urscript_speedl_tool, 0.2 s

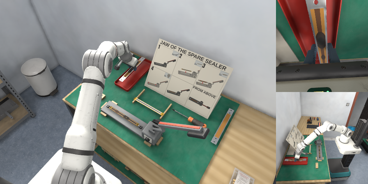R -61 910 925, 21 93 29, -81 1 58, 27. Base. Camera 978, -2 78 62, 100 3 0

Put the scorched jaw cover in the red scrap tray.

speedl(in_tool([0.025, -0.002, 0.045, 0.07, 0.01, 0.07]), a=5)
rq_move(205)
set_base([0.000, 0.000, 0.00])
